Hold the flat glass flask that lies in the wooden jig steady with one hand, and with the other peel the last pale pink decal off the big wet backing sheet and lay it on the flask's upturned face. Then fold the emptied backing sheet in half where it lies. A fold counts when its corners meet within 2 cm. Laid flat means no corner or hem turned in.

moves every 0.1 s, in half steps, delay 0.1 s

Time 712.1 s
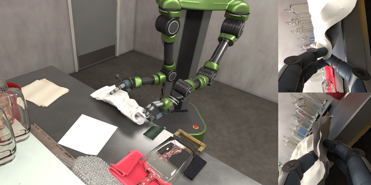C533 R473662487443500418447577537000t500494646i512505648m488505647e567676588 L522655438415506447516598485000t500508645i512497646m488498647e618650538

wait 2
R500488500510498511500
R499480498519498521500 L500496500
R499472498527498531500 L500494500501498497500
R499472496530498534500
R497470497531496536500 L498494501501498497500
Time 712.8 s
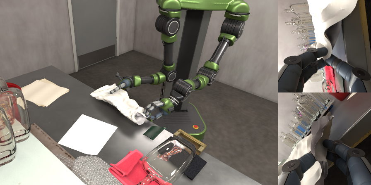C533 R473660487444502417440568542000t500494646i512505648m488505647e567676587 L522655438415506447516598485000t500508645i512497646m488498647e618650537

R497468497531496536500 L498494501501498497500
R497470497532496534500 L498494501
R497470497532496534500 L498494501501498497500
R489478491528494529500 L497494499503494495500
R482488483525488524500 L494496500506492494500
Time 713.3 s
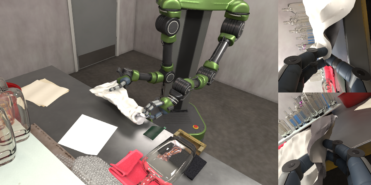C533 R473654486445506417426541552000t500494646i512505648m488505647e563677584 L521654438416508446518597487000t500508645i512497646m488498647e617649537

R474494477521486518500 L491496499508490491500
R470498474520484517500 L491498499508488491500
R470498472520484515500 L491496497507488489500
R472498471520482515500 L491494499507486489500
R472496471520482515500 L491494499507488489500
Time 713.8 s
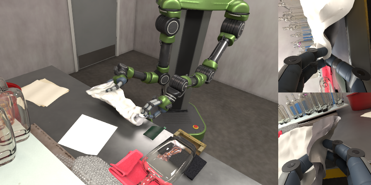C533 R468653481451511414416522550000t500494646i512505648m488505647e552678578 L519654437421515441524597493000t500508645i512497646m488498647e614646536

R472498473520482515500 L491494499508488491500
R472498473520484515500 L491496497508488491500
R473498475520484515500 L491496497508488491500
R479502480518486517500 L493498498508490491500
R487506487514488518500 L498500501506492492500
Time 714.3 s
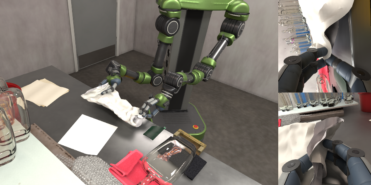C533 R462653475460519410410507542000t500494646i512505648m488505647e539677571 L517654436427523435531595500000t500508645i512497646m488498647e609641535

R494512496513490521500 L501502502504496494500
R497510499511492522500 L501502502504498494500
R497512499511492522500 L501504502504498494500
R497512499511494522500
L501502502
